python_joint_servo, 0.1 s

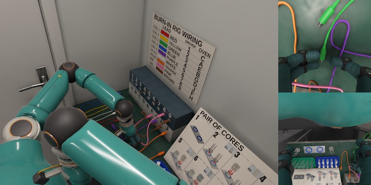R joints 155 56 -55 124 147 -98 26, 197 -63 326, 1 0 -100, 0 100 0, 126, tips 0 -75 146, 12 74 147, -12 74 147. L joints 112 75 -84 120 87 -76 -7, 483 191 28, 14 -1 -99, -21 98 -4, 17, tips 0 17 129, 12 -17 131, -12 -17 131. Torso joints 368. Base. Camera 169 -317 840, 43 63 -64, 85 -52 6
right.servo_j([2.713, 0.978, -0.952, 2.165, 2.558, -1.711, 0.448])
right.gripper.move(0.126)
right.move_thumb(0.000, -0.075, 0.146)
right.move_index(0.012, 0.074, 0.147)
right.move_middle(-0.012, 0.074, 0.147)
left.servo_j([1.960, 1.309, -1.463, 2.094, 1.515, -1.321, -0.114])
left.gripper.move(0.017)
left.move_thumb(0.000, 0.017, 0.129)
left.move_index(0.012, -0.017, 0.131)
left.move_middle(-0.012, -0.017, 0.131)
torso.move(0.368)
base.move(0.000, 0.000, 0.000)

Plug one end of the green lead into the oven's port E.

left.servo_j([1.955, 1.300, -1.465, 2.088, 1.514, -1.321, -0.157])
